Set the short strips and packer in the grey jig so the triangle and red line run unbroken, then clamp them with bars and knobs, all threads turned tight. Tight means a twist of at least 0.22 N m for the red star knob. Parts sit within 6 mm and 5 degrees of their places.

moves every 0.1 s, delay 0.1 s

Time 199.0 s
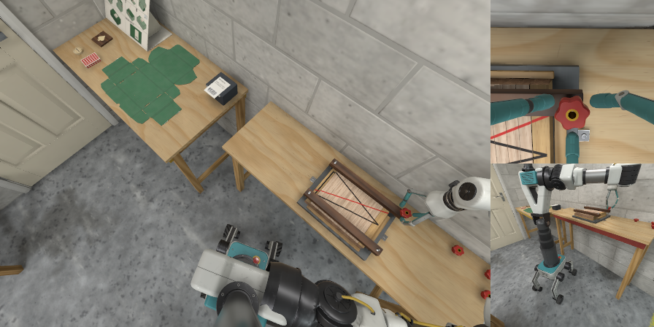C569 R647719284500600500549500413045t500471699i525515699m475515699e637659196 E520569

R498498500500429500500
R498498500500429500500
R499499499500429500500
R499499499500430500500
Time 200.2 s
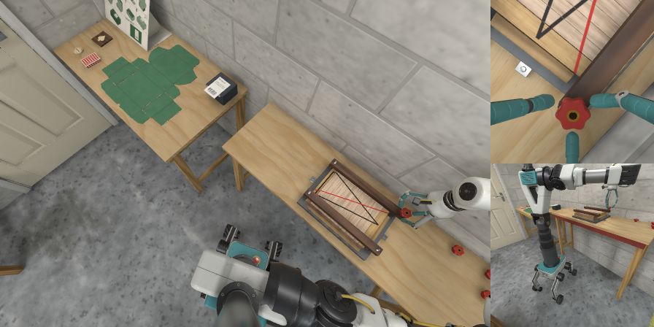C569 R647719284500600500557500582045t500471699i525515699m475515699e637660197 E520569

Rt500503500i498499500m502498500
Rt500505500i496498500m504497500
Rt500505500
Rt500505500i496498500m504498500
R498498500500501500500t500505500i496498500m501500500
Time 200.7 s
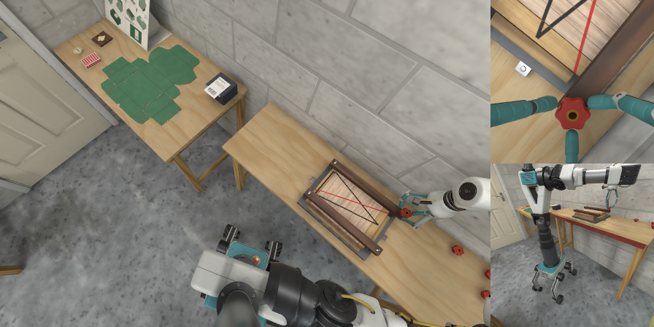C569 R647719284500600500557500582037t500476699i522513699m478512700e637660197 E520569

R498498500500502500500t500499500i496498500
R499499500500503500500t500508497i490494497m512493496
R499499500500507500500t500525491i470482487m533481486
R499499499500514500500t500533487i462478481m541477480
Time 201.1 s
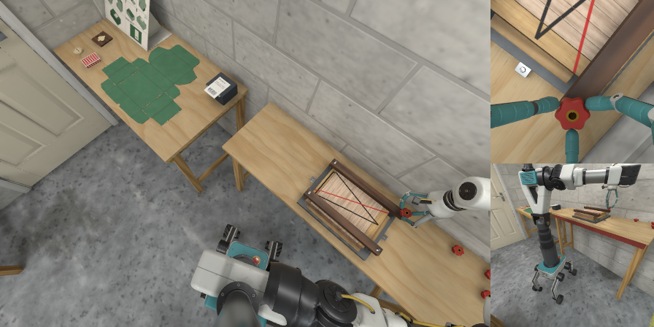C569 R647719284500600500558500581034t500477699i520512699m479512700e637660197 E520569

R498498500501533500500t500531488m539478482
R498498500501552499500m538478482
R498498500500565499500t500532487i459477479m540477480
R499498500500569500500t500536485i455474475m545474476
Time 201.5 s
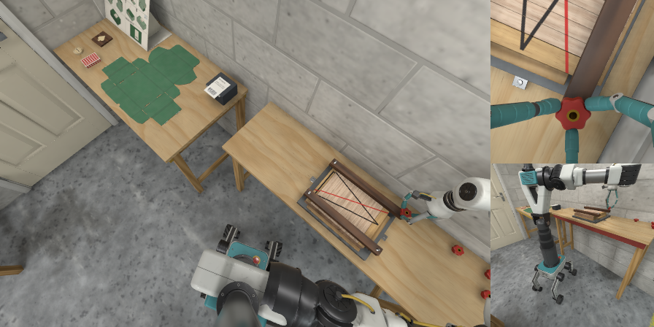C569 R647719284500600500582500557030t500479698i519511699m481511699e637660196 E520569

R499498500500570500500t500540483i450471471m549472472
R499498500500571500500t500542481i448470468m552471469
R499498500500571500500
R499498500500571500500t500541481
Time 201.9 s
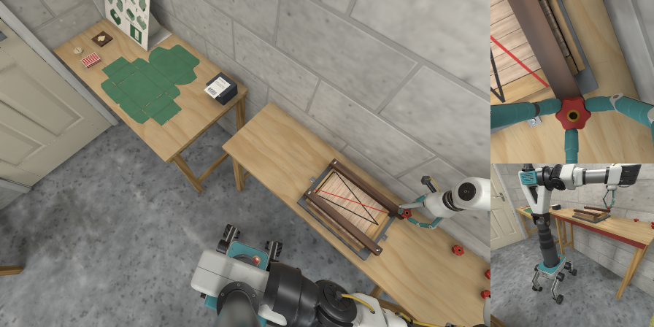C569 R647719284500600500594500466029t500480698i519512699m481510699e637660197 E520569

R499498499500571500500
R500498499500571500500
R499498499500571500500
R499498499500571500500
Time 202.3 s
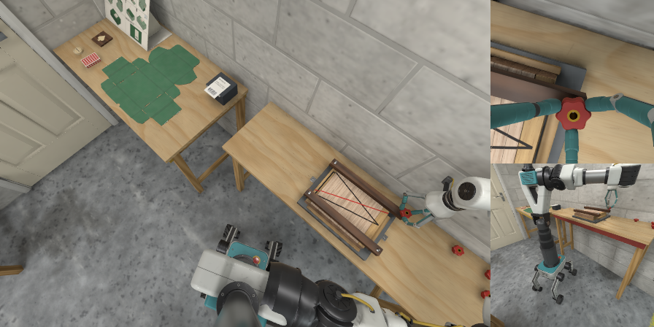C569 R647719284500600500545500411029t500480698i519512699m481510699e637660197 E520569

R499498498500571500500
R499498498500571500500
R499498498500571500500
R498498498500571500500
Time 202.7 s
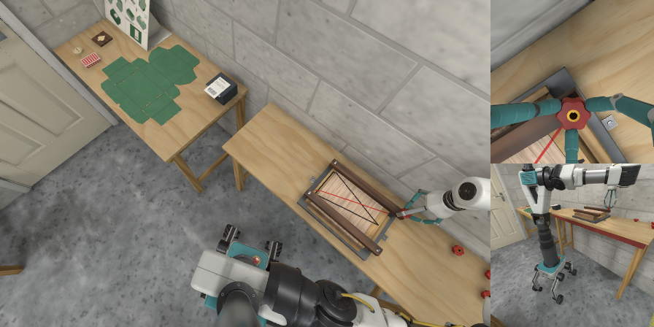C569 R647719284500600500452500412029t500480698i519512699m481510699e637660196 E520569

R498498498500571500500e500496498
R498498498500571500500t500541482i449469468m553472469
R498498498500571500500
R497498498500571500500
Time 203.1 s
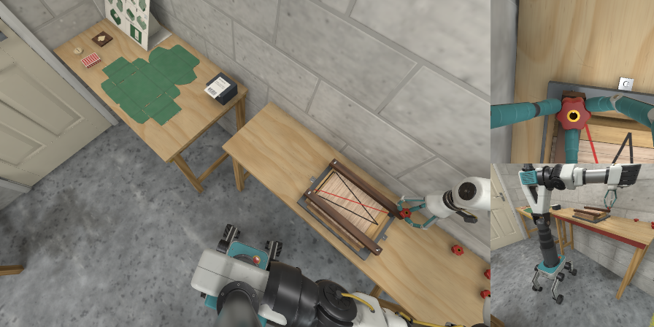C569 R647720285500600500405500469029t500480698i519512699m481510699e637660197 E520569

R497498499500571500500
R497498499500571500500
R497498499500571500500
R497498499500567500500
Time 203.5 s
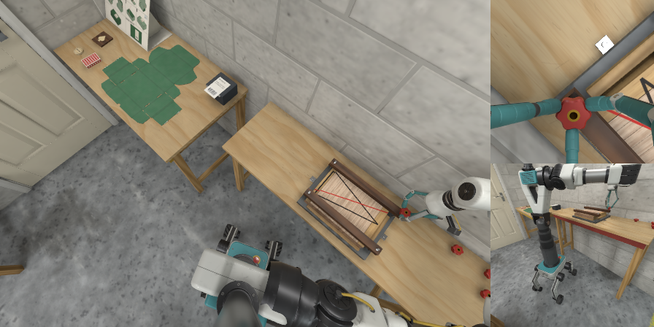C569 R647720285500600500415500552029t500480698i519511699m481511699e637660197 E520569

R497498499500547500500
R497498500500524500500
hold
hold
